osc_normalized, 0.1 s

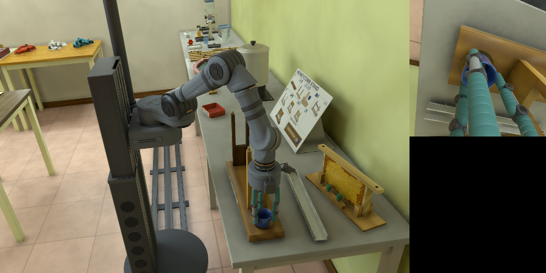R 400 -404 70, 0 0 -100, -87 49 0, 55. Base. Camera 169 -1244 865, 6 87 -49, 99 -10 -7

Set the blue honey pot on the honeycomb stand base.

[0.000, 0.000, -0.002, 0.000, 0.000, 0.000, -0.13, 0.000, 0.000, 0.000]
